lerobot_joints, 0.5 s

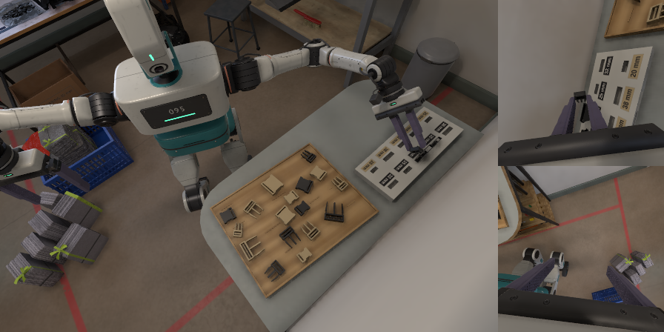R joints 154 66 -116 106 -56 115 -138, 330 -350 232, 0 0 -100, 0 -100 0, 128. L joints 125 118 -101 102 -104 60 -62, 404 691 107, 75 26 -61, -38 -58 -72, 27. Torso joints 175. Base. Camera 746 157 833, -50 2 -87, 23 97 -11
{"right_j1.pos": 154.4, "right_j2.pos": 65.8, "right_j3.pos": -116.5, "right_j4.pos": 106.2, "right_j5.pos": -56.0, "right_j6.pos": 114.8, "right_j7.pos": -138.0, "right_grip.pos": 100, "left_j1.pos": 124.6, "left_j2.pos": 117.6, "left_j3.pos": -101.2, "left_j4.pos": 101.9, "left_j5.pos": -104.5, "left_j6.pos": 59.9, "left_j7.pos": -62.0, "left_grip.pos": 21, "t1.pos": 175.0, "forward.pos": 0.0, "left.pos": 0.0, "turn_left.pos": 0.0}

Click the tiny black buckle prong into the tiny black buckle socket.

{"right_j1.pos": 154.3, "right_j2.pos": 65.9, "right_j3.pos": -116.5, "right_j4.pos": 106.3, "right_j5.pos": -56.1, "right_j6.pos": 114.7, "right_j7.pos": -138.0, "right_grip.pos": 100, "left_j1.pos": 126.5, "left_j2.pos": 116.2, "left_j3.pos": -100.3, "left_j4.pos": 95.6, "left_j5.pos": -105.2, "left_j6.pos": 62.7, "left_j7.pos": -44.6, "left_grip.pos": 0, "t1.pos": 175.7, "forward.pos": 0.0, "left.pos": 0.0, "turn_left.pos": 0.0}
